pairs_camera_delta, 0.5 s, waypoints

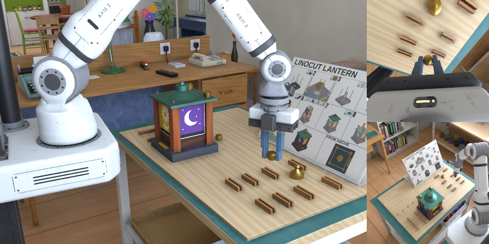R 222 80 1050, 3 95 33, 85 14 -50, 24. Base. Camera 1368, -3 -94 -33

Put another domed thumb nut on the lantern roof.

position x=-76 y=-63 z=+52 rotation rx=-1.3 ry=-38.7 rz=-13.0 grip=-10
